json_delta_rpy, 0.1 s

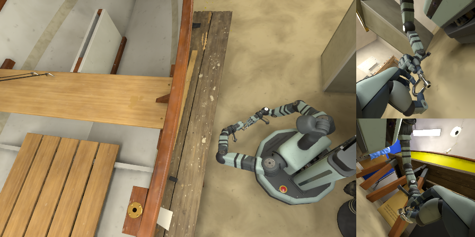R 431 34 134, 1 90 -43, -1 43 90, 6, tips 13 26 104, 13 52 105, 5 37 62, -8 33 56. L 457 60 112, 1 -42 -91, 1 91 -42, 14, tips 14 -21 91, 15 -56 91, 6 -37 53, -9 -36 46. Camera 6 592 1917, 43 -8 -90, -55 -81 -19

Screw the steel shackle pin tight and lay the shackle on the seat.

{"right": {"grip": 0.05, "thumb": {"thumb_x": 0.1, "thumb_y": 3.6, "thumb_z": 0.0}, "index": {"index_x": 0.3, "index_y": -3.6, "index_z": 0.5}}, "left": {"grip": 0.00}}
